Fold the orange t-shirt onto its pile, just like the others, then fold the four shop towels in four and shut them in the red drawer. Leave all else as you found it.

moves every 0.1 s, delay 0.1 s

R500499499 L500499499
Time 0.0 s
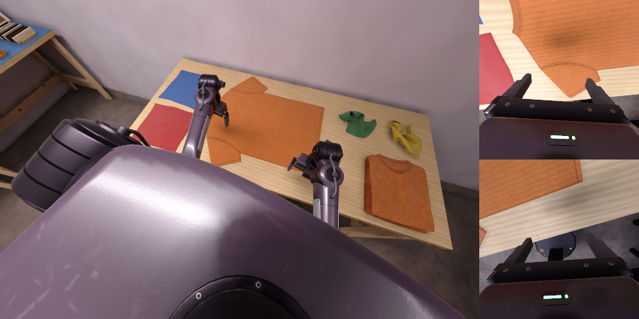C566 R567664303500600500585500448110e551620214 L472663376500600500585500448110e457617287 E531565

E493498
E474493
E446486
R501500498 E415478
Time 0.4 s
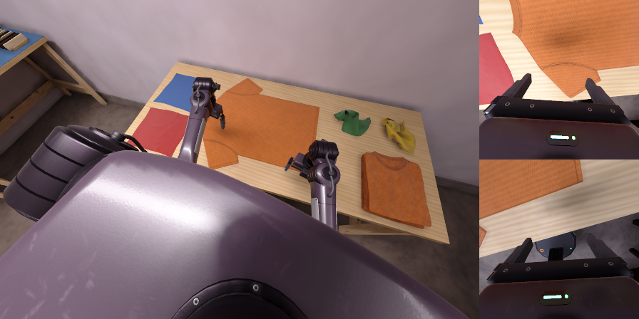C565 R563664306500600500588500453110e552621217 L463663374500600500588500453110e454618284 E528564

L501499498 E386471
E364465
E348461
E340459
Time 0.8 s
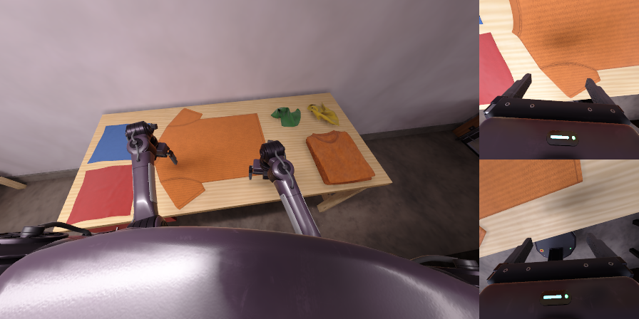C558 R520667325500600500600500501110e553623241 L400665337500600500600500501110e435620254 E499557

E341460
E350462
E367466
E392472
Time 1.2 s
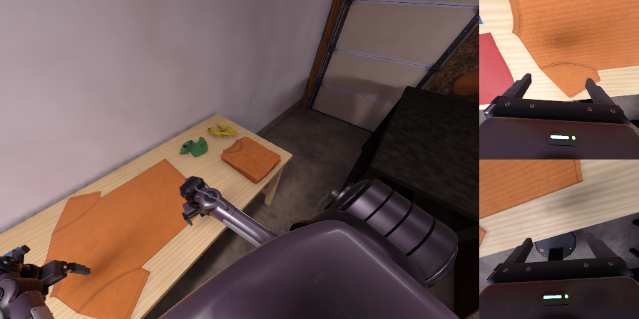C547 R455670314500600500577500564110e534627270 L355669247500600500577500564110e434624205 E460547

E422480
E454488
hold
hold
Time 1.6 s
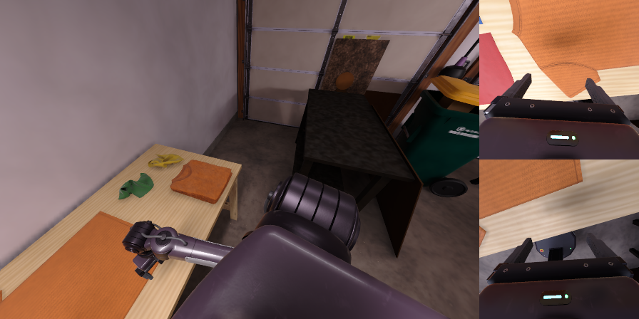C542 R429672293500600500552500586110e518629278 L356671197500600500552500586110e445626183 E441542

hold
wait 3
E501500
E511500
E528499
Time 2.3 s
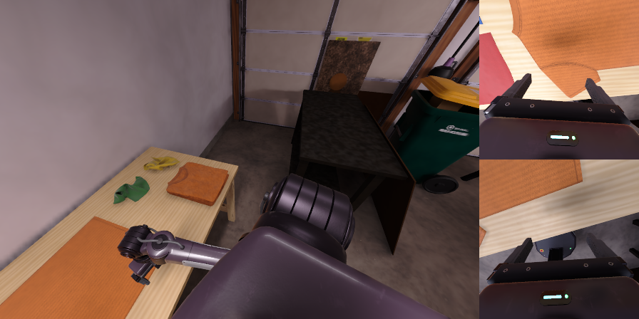C542 R428673293500600500551500586110e517629278 L356671196500600500551500586110e446626183 E440542

E552497
E578496
E602495
E624494
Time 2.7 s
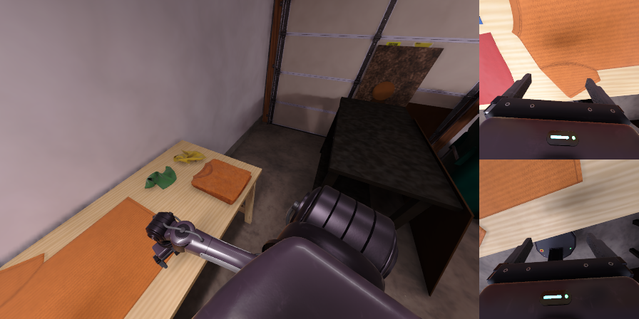C542 R446673308500600500570500572110e529629272 L353672230500600500570500572110e437626197 E454541

E643493
E658492
E668491
E675491
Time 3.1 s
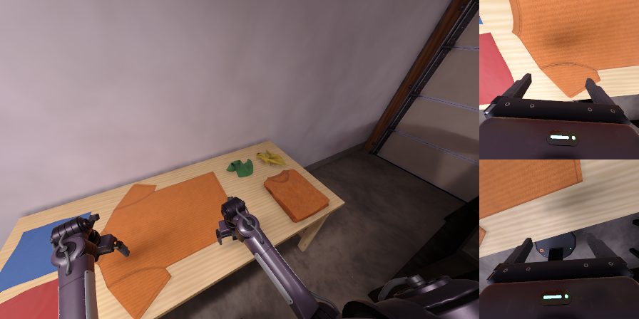C540 R504674323500600500599500517110e551630246 L384672315500600500599500517110e432627239 E490540

E677491
E674492
E666492
E654492
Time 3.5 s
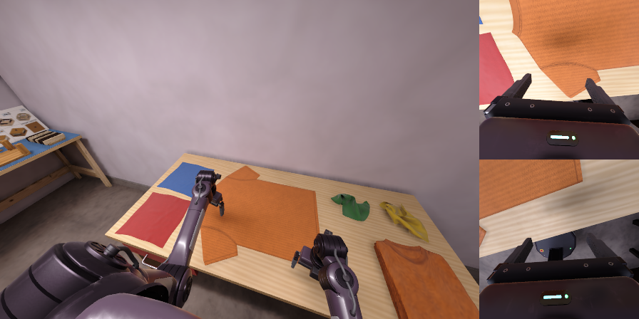C538 R571674292500600500582500443110e550631204 L479673370500600500582500443110e460628282 E534537

E638493
E619494
E596495
E571497
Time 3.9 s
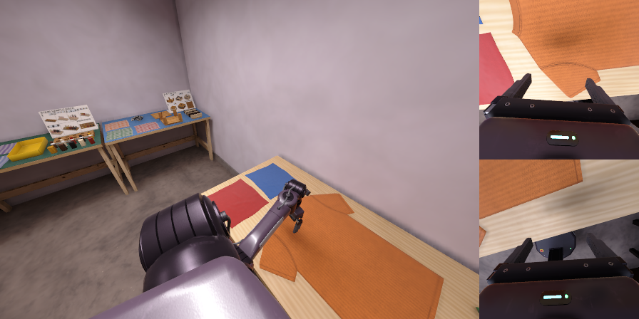C536 R596675240500600500536500407110e529632179 L564674356500600500536500407110e498629294 E568536

E544498
hold
hold
hold
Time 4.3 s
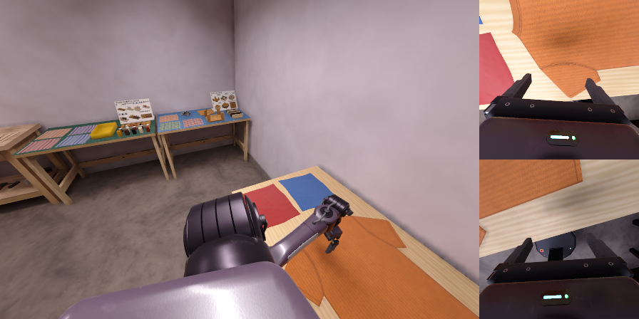C535 R597675221500600500517500402110e520632174 L588674341500600500517500402110e512629293 E580535

hold
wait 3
E490503
E469509
E439517
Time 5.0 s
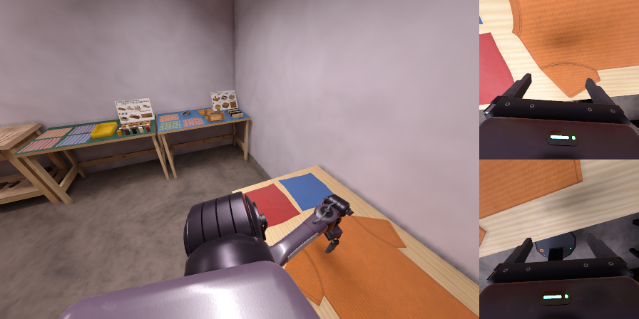C535 R597675221500600500518500402110e520632174 L588674341500600500518500402110e512629293 E580535

E407526
E380535
E359541
E348544
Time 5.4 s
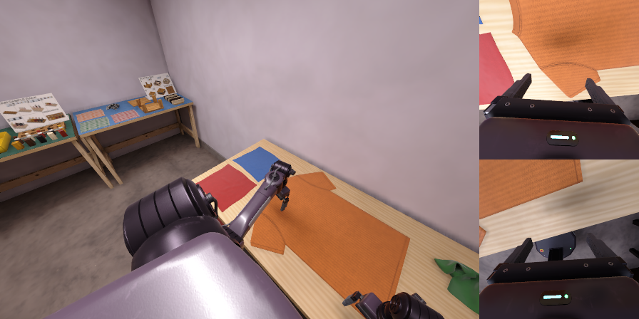C542 R590672262500600500556500417110e539629188 L533671369500600500556500417110e483626293 E555542

E346544
E354542
E372537
E398529
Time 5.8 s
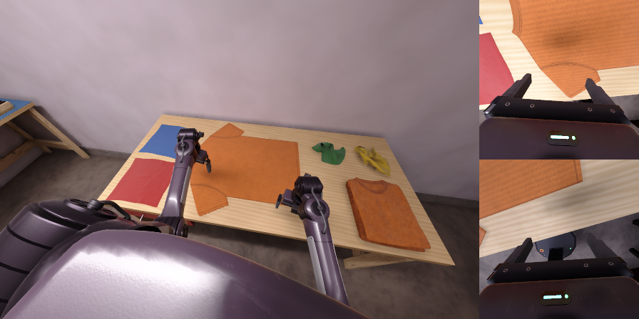C553 R549668313500600500595500469110e554625223 L439667362500600500595500469110e445622272 E518553

E431520
hold
hold
hold
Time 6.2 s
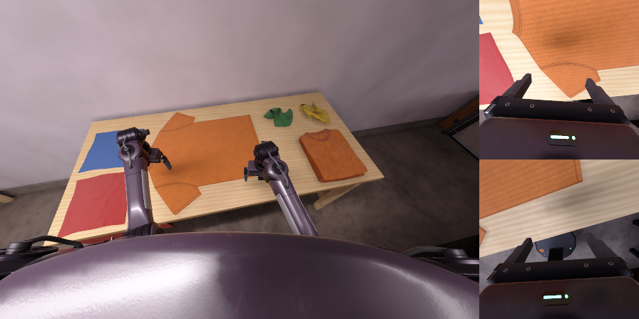C558 R522666325500600500600500498110e553623240 L402665339500600500600500498110e435620255 E501558

hold
hold
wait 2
B502500503
B510501512
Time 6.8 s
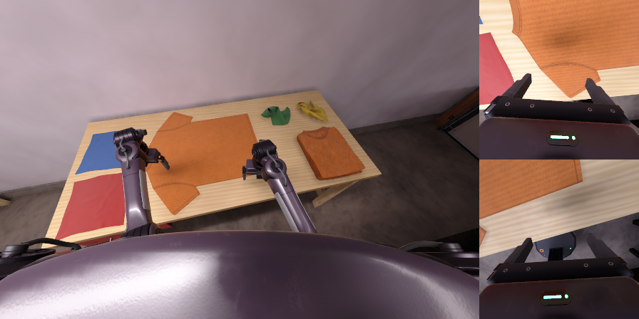C558 R521666325500600500600500499110e553623241 L401665339500600500600500499110e435620255 E500558

B522503525
B533504537
B539505544
B540506546
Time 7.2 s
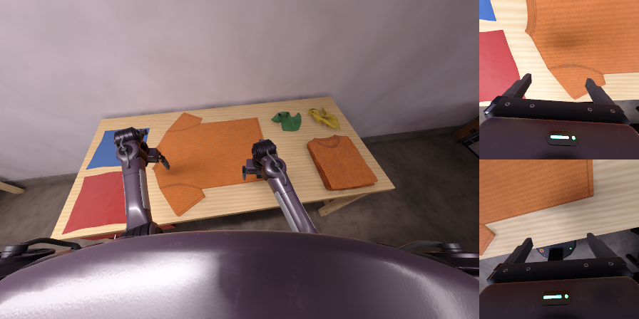C558 R521666326500600500600500499110e553623240 L401665340500600500600500499110e435620256 E500558

B537506543
B530504535
B520502524
hold
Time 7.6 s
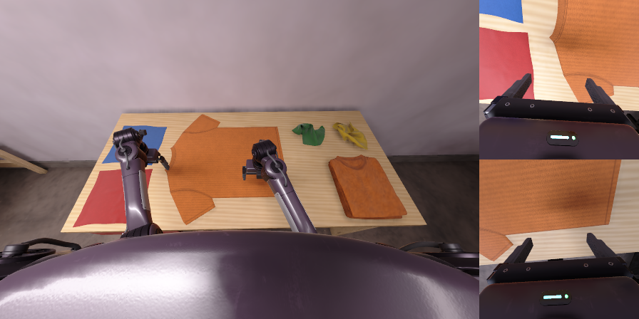C559 R521666324500600499600500499110e554623237 L401666337500600499600500499110e436620252 E500558

hold
hold
hold
hold
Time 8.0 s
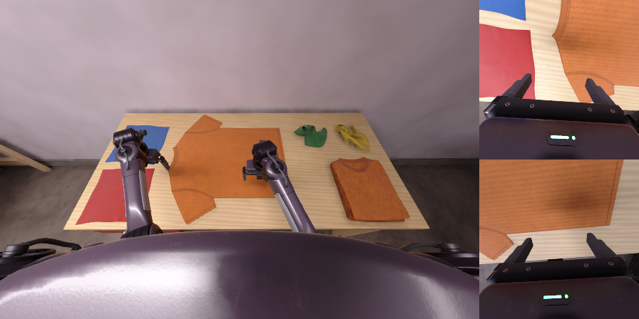C558 R521666325500600500600500499110e553623241 L401665338500600500600500499110e435620255 E500558

hold
R500500500
hold
hold
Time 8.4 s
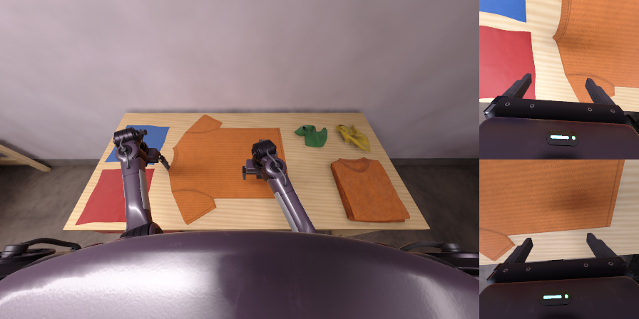C559 R521666325500600500600500499110e553623241 L401665338500600500600500499110e435620254 E500558

hold
R501500499
R501505500e499505503 L501504500e499504503
R500513500e499513502 L500512500e499513502
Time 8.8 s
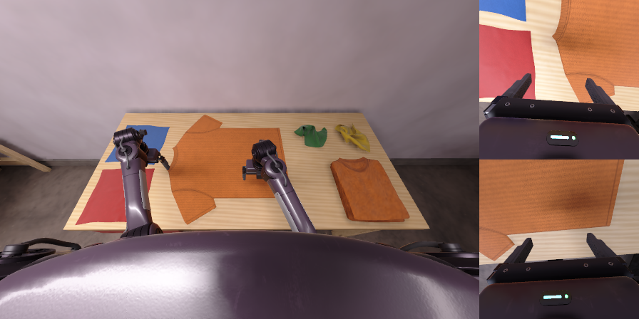C558 R521666325500600500600500499110e553623241 L401665339500600500600500499110e435620255 E500558

R501520499e499519502 L501520499e499519502
R501523499e499521501 L501523499e500520501
R501524499e499520501 L501524499e500520501
R501521499e499520502 L501520499e499520502
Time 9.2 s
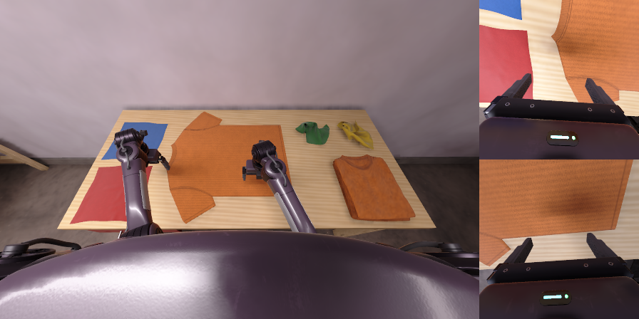C558 R521668325500600500600500499110e553622241 L401667339500600500600500500110e435619255 E500558

R501514499e499520502 L501514499e499520502
Re499513502 Le499512502
R501500499
hold
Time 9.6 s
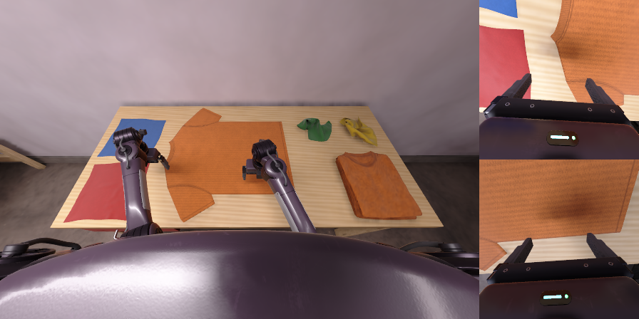C558 R521666325500600500600500499110e553623241 L401665339500600500600500499110e435620255 E500558

hold
hold
R514506496500500500460 L513506483500502500460
R527511494500500500460 L525512467500503500460
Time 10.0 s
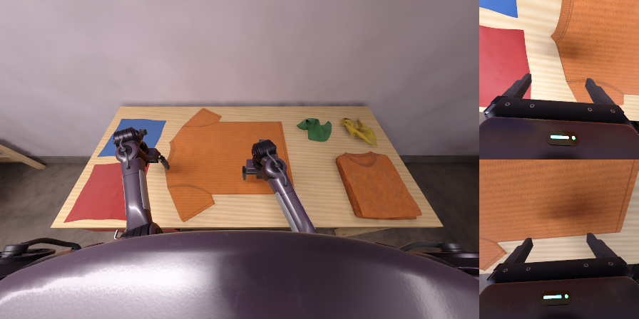C558 R521666325500600500600500500110e553623241 L402665338500600500600500499110e435620255 E500558

R533512492500500500460 L531513460500503500460
R532512492 L531512461500504500500
R531513493 L530514462500504500500
R531513495500500500460 L528515462500504500460
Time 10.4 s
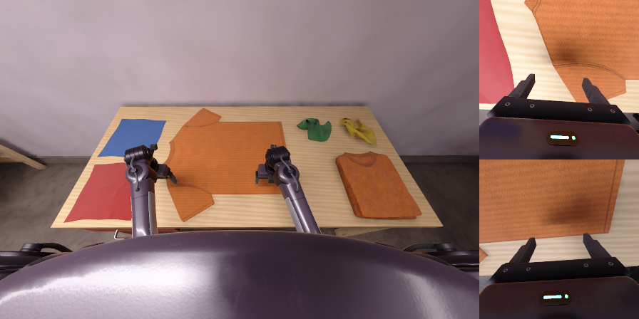C558 R535672322500600500600500500089e555623235 L414671322500600500600500493089e442623238 E500558

R531513494500500500464 L528514462500504500464
R530513494 L529513462500503500500
R531513493 L529513462500503500500
R531512493 L529514462500504500500
